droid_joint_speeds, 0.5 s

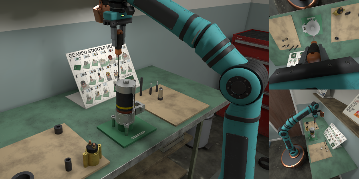R joints -1 2 65 -1 113 7, 620 6 399, -1 -1 -100, 11 99 -1, 31. Base. Camera 8 739 654, 52 -73 -44, -80 -59 4

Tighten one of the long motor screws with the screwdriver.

[0.00, 0.00, 0.00, 0.01, 0.00, -2.10, 0.80, 0.000, 0.000, 0.000]
